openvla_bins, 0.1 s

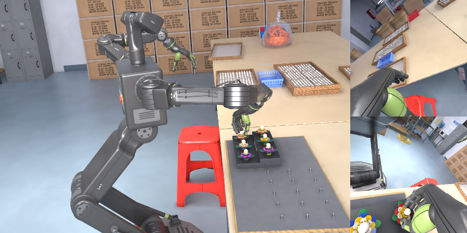R 295 68 1857, 9 93 35, -69 -20 70, 25, tips 15 27 124, 21 67 125, 4 67 125, -13 67 121, -28 69 109. L 51 -264 2284, 9 93 35, -97 16 -17, 96, tips 15 12 123, 21 -106 124, 4 -106 125, -13 -107 122, -28 -104 102. Base. Camera 815, -9 -93 -35

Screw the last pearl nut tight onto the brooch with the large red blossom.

129 128 128 125 95 116 66 128 128 128 128 128 128 128 128 128 128 128 128 128 128 128 128 128 128 128 128 128 255 128 128 128 128 128 128 128 128 128 128 128 128 128 128 128 128 128 128
